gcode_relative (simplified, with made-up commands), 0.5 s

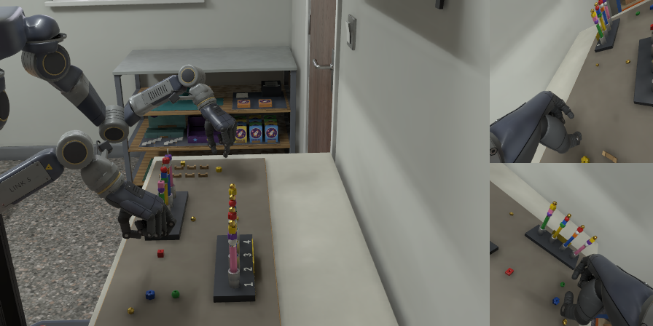R 423 -318 890, 0 0 -100, 100 1 0, 14, tips 17 26 106, 17 68 108, 7 44 74, -10 40 66, -21 39 59. L 544 225 862, 1 -2 -100, -75 67 -2, 16, tips 15 -25 124, 15 -69 126, 6 -43 74, -10 -41 66, -21 -39 59. Base. Camera 631 -1271 1462, -1 92 -39, 100 0 -3

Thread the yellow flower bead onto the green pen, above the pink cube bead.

T1 G91 G1 X-0.1 Y0.3 Z0.1
T2 G91 G1 X-7.5 Y57.3 Z-46.8 A0.4 B0.6 C7.9 S15.9
